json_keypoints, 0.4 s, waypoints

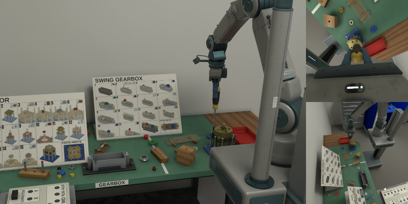R 482 81 269, -3 -5 -100, 88 -47 0, 31. Base. Camera -1018 715 846, 91 -21 -36, -22 -97 2
{"arm": {"points": [484.9, 87.5, 389.0, 459.0, 93.2, 269.2, 504.1, 69.2, 269.2]}, "base": [0.0, 0.0, 0.000]}

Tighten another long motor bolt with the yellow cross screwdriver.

{"arm": {"points": [489.8, 80.7, 386.8, 479.7, 100.4, 267.0, 484.7, 58.8, 267.1]}}
